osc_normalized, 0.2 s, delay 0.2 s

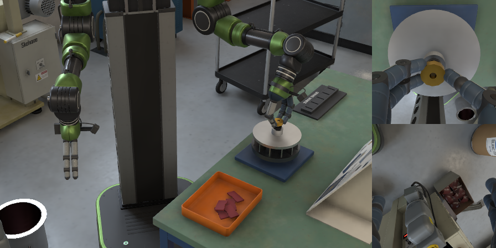R 398 -283 73, 27 -5 -96, 96 -9 27, 126, tips 0 -75 146, 12 74 147, -12 74 147. L 403 360 148, 0 1 -100, 55 -84 -1, 21, tips 0 20 144, 12 -18 145, -12 -19 146. Base. Camera 1739 -213 1084, -82 17 -55, 20 98 0

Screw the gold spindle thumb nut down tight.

[0.000, 0.000, 0.000, 0.000, 0.000, 0.000, -1.00, 0.000, 0.000, 0.000, 0.000, 0.000, 0.000, 0.000, 0.000, 0.000, 0.000, 0.000, 0.000, 0.003, 0.004, 0.114, 0.64, 0.000, 0.059, 0.016, 0.000, -0.048, 0.013, 0.000, -0.051, 0.013, 0.000, 0.000, 0.000]
